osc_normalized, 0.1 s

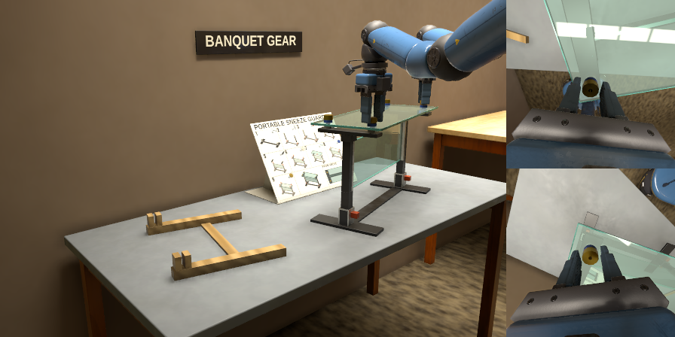R 537 -686 343, 0 0 -100, -46 89 0, 36. L 560 -209 341, 0 0 -100, -43 -90 0, 36. Base. Camera 132 1030 532, 54 -80 -25, -83 -55 -2

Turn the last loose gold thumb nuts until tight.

[0.000, 0.000, 0.000, 0.000, 0.000, 0.083, 0.23, -0.001, -0.001, 0.002, 0.000, 0.000, 0.306, 0.24, 0.000, 0.000, 0.000]
